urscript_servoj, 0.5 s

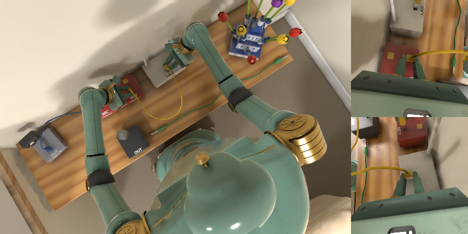R joints 28 2 0 70 80 -118 -49, 481 -122 86, -3 63 -78, 100 5 0, 19. L joints 36 15 -36 70 90 -93 -42, 482 73 86, -3 -57 -82, -100 5 1, 19. Torso joints 442. Base. Camera 205 26 1227, 7 -5 -100, -54 -84 0
servoj([0.4911, 0.0262, -0.0034, 1.2181, 1.4015, -2.0622, -0.8612]) # right
rq_move(211) # right
servoj([0.6202, 0.2635, -0.6225, 1.2273, 1.5688, -1.6262, -0.7320]) # left
rq_move(211) # left
set_torso([0.442])
set_base([0.000, 0.000, 0.0000])

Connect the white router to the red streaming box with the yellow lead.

servoj([0.4973, 0.0262, -0.0071, 1.2085, 1.3947, -2.0608, -0.8588]) # right
rq_move(255) # right
servoj([0.6219, 0.2614, -0.6220, 1.2202, 1.5647, -1.6217, -0.7374]) # left
rq_move(255) # left
set_base([0.000, 0.000, -0.0002])
